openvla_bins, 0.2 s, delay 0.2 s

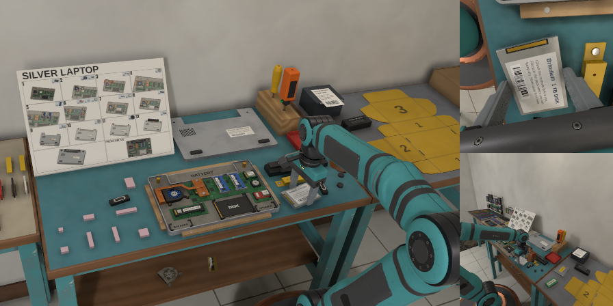R 212 117 1467, -11 78 61, -54 -56 63, 69. Camera 994, 11 -78 -62

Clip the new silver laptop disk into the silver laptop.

97 129 114 127 133 132 126
